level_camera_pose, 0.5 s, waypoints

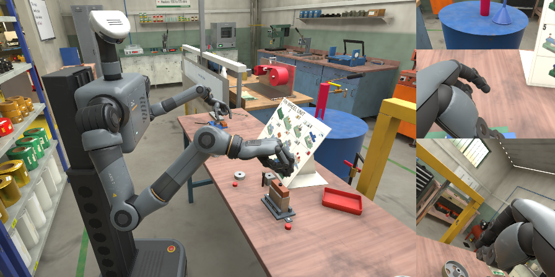R 195 368 543, 62 77 -15, 75 -64 -17, 0, tips 16 41 123, 24 52 125, 6 50 124, -13 41 61. L 79 537 1364, 21 79 -58, -86 -13 -49, 43, tips 16 -6 124, 27 -87 125, 6 -44 74, -13 -41 66. Base. Camera 1485, -1 44 90, 100 3 0
R549592386562577485575436483000t500500500i500500500m500500500r500500500 L520634591521579442414487451043t500500500i500500500m500500500r500500500 B500500500

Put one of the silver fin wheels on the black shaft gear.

Rt501503499i500498499m500499499 L523634545517579441409489459045t500501500i500499500r500500499
